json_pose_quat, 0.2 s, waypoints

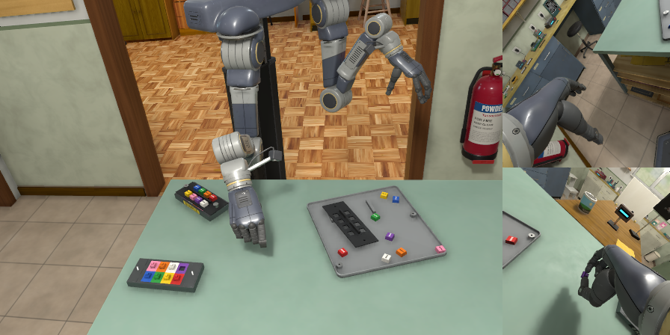R 386 -517 64, 17 0 -99, 77 -62 13, 4, tips 18 33 107, 19 58 108, 6 45 63, -10 43 56, -22 42 51. L 371 201 138, 0 0 -100, -100 0 0, 96, tips 15 12 123, 21 -106 124, 4 -106 125, -13 -107 122, -28 -104 102. Base. Camera 940 -1014 775, -62 56 -55, 72 68 -12
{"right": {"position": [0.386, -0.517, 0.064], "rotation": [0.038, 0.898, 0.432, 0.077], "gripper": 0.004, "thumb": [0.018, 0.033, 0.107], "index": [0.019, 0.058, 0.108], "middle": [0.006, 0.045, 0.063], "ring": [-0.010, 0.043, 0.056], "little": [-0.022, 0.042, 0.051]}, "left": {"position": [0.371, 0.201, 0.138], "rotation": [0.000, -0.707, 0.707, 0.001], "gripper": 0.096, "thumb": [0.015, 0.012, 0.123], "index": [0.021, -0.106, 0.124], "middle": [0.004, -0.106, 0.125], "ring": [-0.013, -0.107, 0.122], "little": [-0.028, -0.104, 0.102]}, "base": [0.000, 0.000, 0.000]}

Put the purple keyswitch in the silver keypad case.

{"right": {"position": [0.346, -0.561, 0.064], "rotation": [0.047, 0.917, 0.388, 0.083], "gripper": 0.000, "thumb": [0.018, 0.039, 0.104], "index": [0.019, 0.052, 0.105], "little": [-0.021, 0.041, 0.051]}, "left": {"rotation": [0.001, -0.707, 0.707, 0.001]}}
